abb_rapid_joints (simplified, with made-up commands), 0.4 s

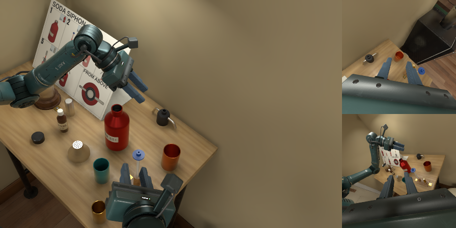R joints 46 49 -15 121 -78 73 5, 429 -135 1232, 31 86 -41, 84 -45 -32, 28. L joints 52 22 -20 98 -128 93 0, 586 135 1137, 53 -48 -70, -61 -79 8, 40. Torso joints 461. Base. Camera 274 -410 1792, 41 51 -76, 86 -50 13
T_ROB_R: MoveAbsJ [46.0,49.4,-14.8,120.7,-78.2,72.6,4.8], v10, fine, tool0;
T_ROB_R: g_MoveTo 28.5;
T_ROB_L: MoveAbsJ [51.7,21.7,-19.6,98.4,-127.9,92.6,-0.3], v10, fine, tool0;
T_ROB_L: g_MoveTo 39.8;
Set_torso [460.6];
Set_base [0.0,0.0,0.0];

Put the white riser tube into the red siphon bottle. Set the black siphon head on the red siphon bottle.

T_ROB_R: MoveAbsJ [64.8,37.5,-41.2,117.3,-103.4,84.4,24.9], v300, fine, tool0;
T_ROB_L: MoveAbsJ [50.9,23.3,-23.1,84.2,-134.7,84.9,-4.8], v300, fine, tool0;
